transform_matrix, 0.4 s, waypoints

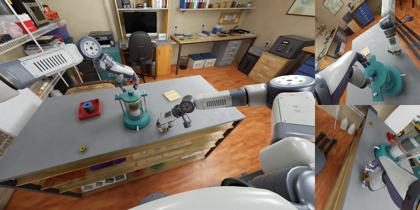R 449 -151 18, 0 0 -100, 26 97 0, 21, tips 15 26 125, 24 61 126, 6 64 125, -10 40 66, -21 39 60. L 583 1 251, -1 -2 -100, -22 98 -2, 39, tips 15 -19 124, 23 -73 125, 6 -73 125, -10 -41 60, -21 -39 54. Base. Camera 128 -21 567, 68 -18 -71, -26 -97 0
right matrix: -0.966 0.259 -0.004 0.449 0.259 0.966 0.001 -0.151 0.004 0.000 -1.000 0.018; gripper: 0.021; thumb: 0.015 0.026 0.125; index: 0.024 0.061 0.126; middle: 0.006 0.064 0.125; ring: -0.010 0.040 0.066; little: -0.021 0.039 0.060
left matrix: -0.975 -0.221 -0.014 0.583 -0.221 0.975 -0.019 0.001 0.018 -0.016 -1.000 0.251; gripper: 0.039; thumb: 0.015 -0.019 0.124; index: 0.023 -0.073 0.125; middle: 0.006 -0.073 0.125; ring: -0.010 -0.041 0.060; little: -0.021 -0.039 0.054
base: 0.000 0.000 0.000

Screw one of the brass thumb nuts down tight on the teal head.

right matrix: -0.966 0.259 -0.004 0.448 0.259 0.966 0.001 -0.151 0.004 0.000 -1.000 0.018; gripper: 0.003; thumb: 0.017 0.049 0.117; index: 0.022 0.052 0.122; middle: 0.006 0.053 0.121; ring: -0.010 0.040 0.061; little: -0.020 0.040 0.056
left matrix: -0.904 -0.428 -0.009 0.570 -0.427 0.904 -0.021 0.032 0.017 -0.016 -1.000 0.279; gripper: 0.037; thumb: 0.015 -0.020 0.124; ring: -0.010 -0.040 0.065; little: -0.022 -0.040 0.058
